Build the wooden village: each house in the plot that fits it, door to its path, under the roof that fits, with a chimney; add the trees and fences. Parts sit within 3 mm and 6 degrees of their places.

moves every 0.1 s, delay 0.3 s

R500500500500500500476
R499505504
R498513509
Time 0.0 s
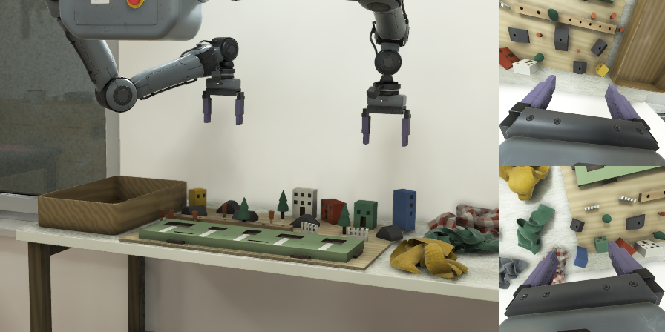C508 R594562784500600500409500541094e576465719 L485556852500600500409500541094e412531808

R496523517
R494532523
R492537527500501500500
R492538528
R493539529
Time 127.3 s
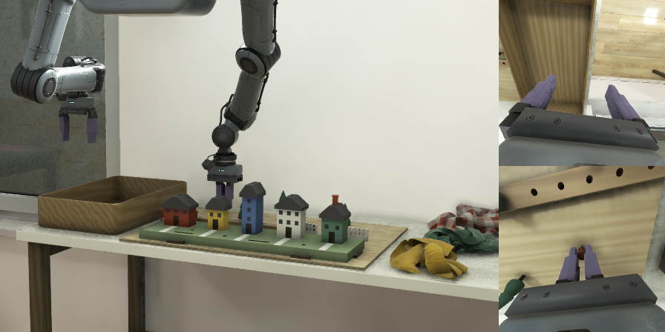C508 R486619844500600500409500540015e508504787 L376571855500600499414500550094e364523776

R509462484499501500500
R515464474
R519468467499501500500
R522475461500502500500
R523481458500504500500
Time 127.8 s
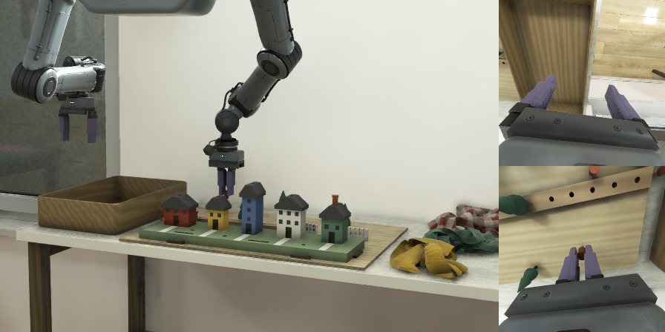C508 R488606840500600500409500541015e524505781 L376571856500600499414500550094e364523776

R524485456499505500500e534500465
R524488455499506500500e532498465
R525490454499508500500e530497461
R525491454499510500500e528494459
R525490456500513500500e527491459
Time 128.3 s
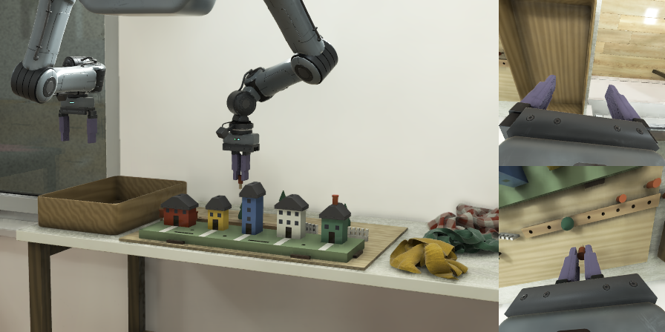C508 R499592819500600501411500546015e545507762 L376571855500600499414500550094e364523776

R524490456500515500500
R523491458500517500500
R521492462499517500500
R519493466499517500500
R517494469500518500500
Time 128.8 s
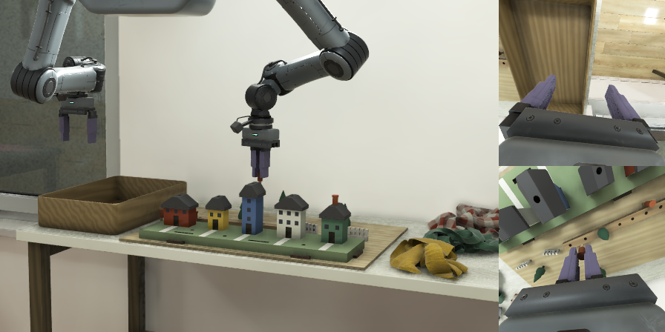C508 R512586794500600500423500564015e560503739 L376571855500600499414500550094e364523776

R516495471500518500500
R514495473500518501500
R512496477500517501500e503488467
R511497479500516500500e490501458
R510499479500517500500e480508453
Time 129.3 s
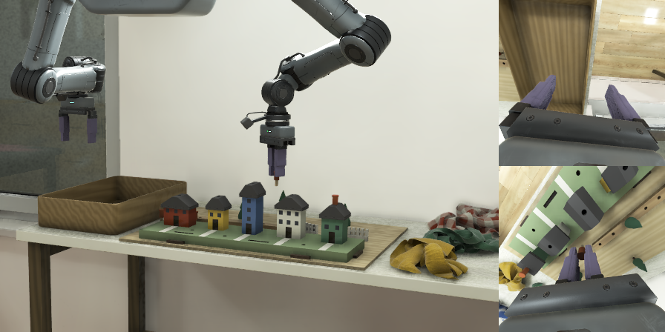C508 R522583774500600500449501586015e569493720 L376571855500600499414500550094e364523776

R511501479500517500500e476508453
R511504483500515499500e480504464
R508509489500511499500e489500480
R504509495500506499500
hold
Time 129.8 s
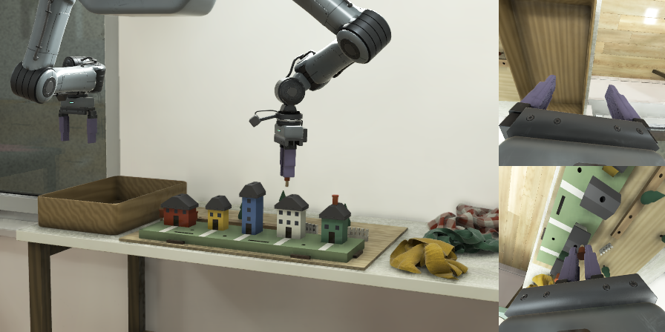C508 R528581762499600500479500598015e563493698 L376571855500600499414500550094e364523776

R500501500
hold
hold
hold
hold
R500503501
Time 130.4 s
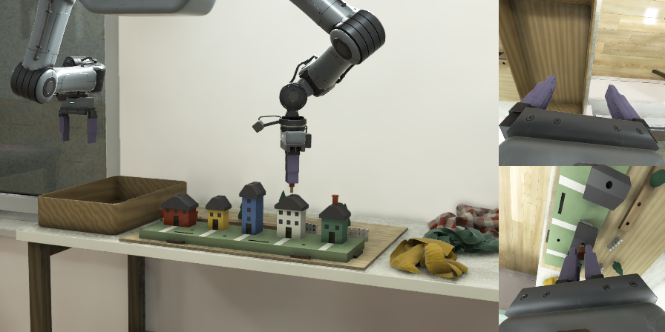C508 R530584759500600500490500599015e560493693 L376571855500600499414500550094e364523776

R500507502
R500509501
R500509500500500499500
hold
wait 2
R500500500
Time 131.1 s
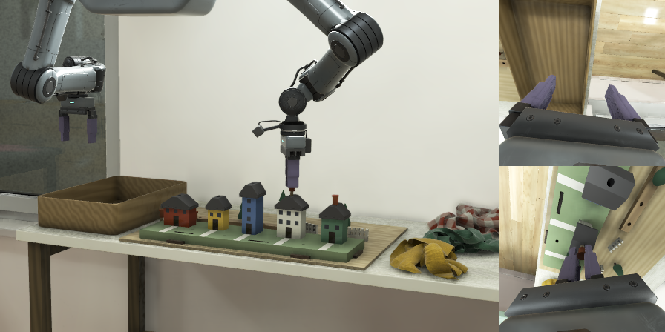C508 R530588759501600499489501599015e558494693 L376571855500600499414500550094e364523776

R500501500
R500505500
R500508500500500500510
hold
hold
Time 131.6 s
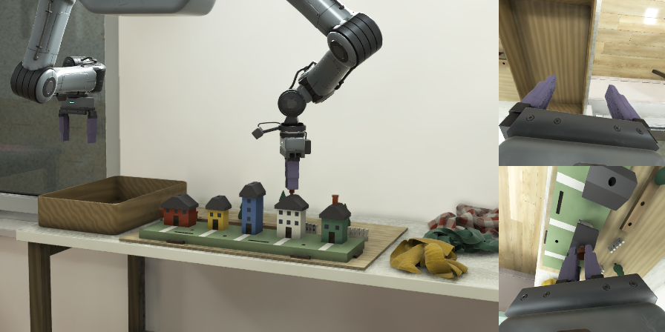C508 R530589759501600500490501599015e558494693 L376571855500600499414500550094e364523776

hold
hold
hold
hold
hold
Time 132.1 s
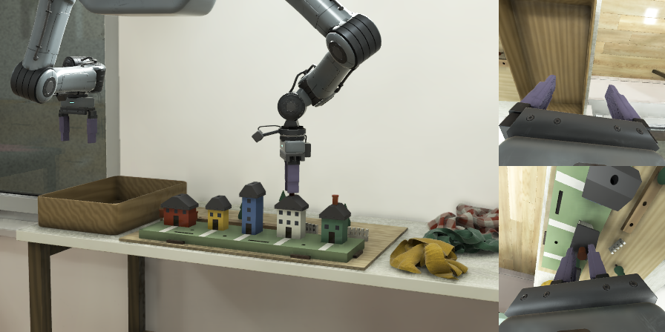C508 R530590759501600499490501599025e558495693 L376571855500600499414500550094e364523776

hold
hold
hold
hold
R500499501500500500507
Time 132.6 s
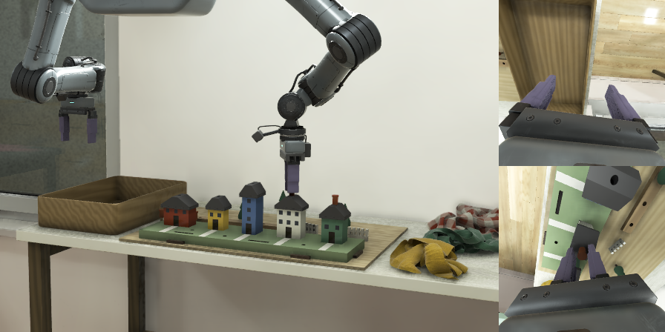C508 R530590759501600500490501599025e558495693 L376571855500600499414500550094e364523776

R499492501500497500500
R497484502500494501500
R493483506500489500500
R488487511500483500500
R484491514500481500500
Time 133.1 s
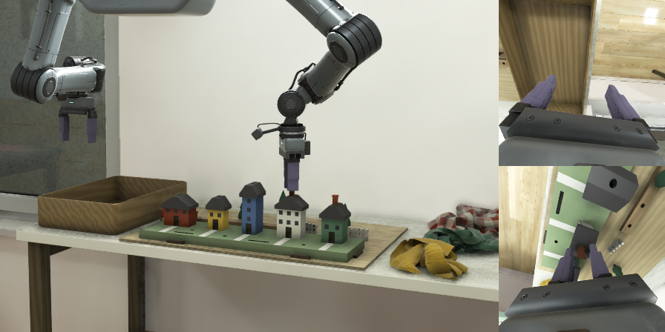C508 R530588760501600500486500599032e558495693 L376571855500600499414500550094e364523776

R482494515500481500500
R480495517500481501500e499514529
R478496518500482501500e504509537
R478497520500482500500e503509541
R474498522499482500500e503508549
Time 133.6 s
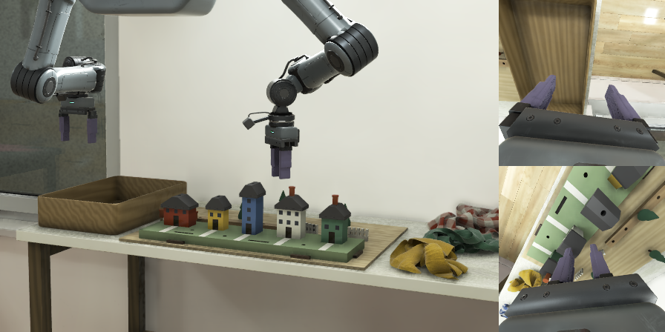C508 R522582767501600500456500590032e557500701 L376571855500600499414500550094e364523776

R471500524499482500500e504503556
R469503527500481500500e500501558
R466508530500482501500e491504558
R461513532499484501500e484505559
R461517533500486500500e479501559
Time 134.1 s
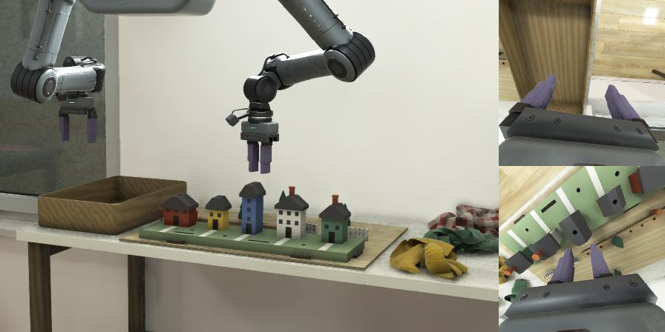C508 R508581779501600500427500569032e560504725 L376571856500600500414500550094e364522776

R462520532500488500500e475501550
R464524531500491500500e469507538
R464527530500494501500e463513525
R465528529500496501500e461513519
R466529528e460509520
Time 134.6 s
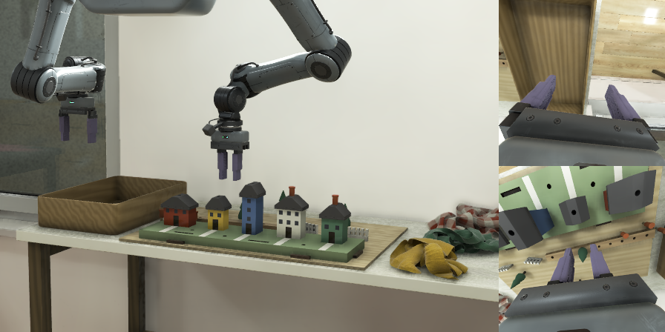C508 R486592799501600500411501545032e547506761 L376571856500600500414500550094e364523776

R466531528501499500500e459506521
R469531526501499500500e459504520
R479527518
R490521509
R497512502
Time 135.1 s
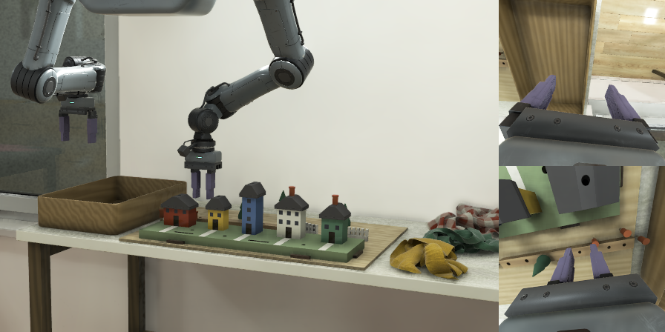C508 R468608815500600500409501541032e525511773 L376571856500600500414500550094e364523776

R499504500
hold
hold
hold
hold
hold
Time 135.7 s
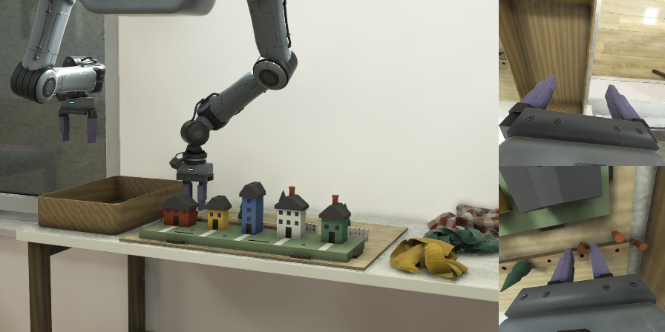C508 R465614818500600500409500541032e519511775 L376571855500600499414500550094e364523776

R501507499
R501512499500500500468
R500511499
R500507500
R501504500
hold
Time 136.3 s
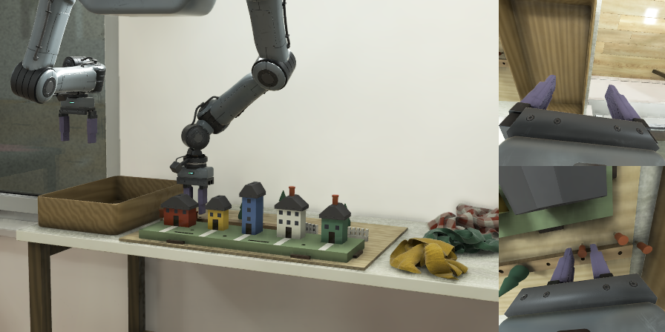C508 R466617817500600500409500541032e518512774 L376571855500600499414500550094e364523776

hold
hold
hold
hold
hold
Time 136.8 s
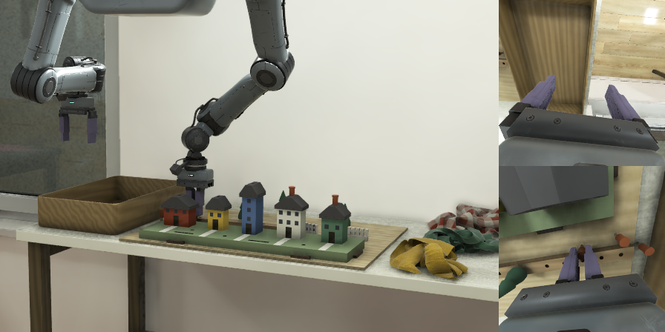C508 R466619817500600500409500541015e517512774 L376571855500600499414500550094e364523776

hold
hold
R500502500
Re498508488
Re497514478
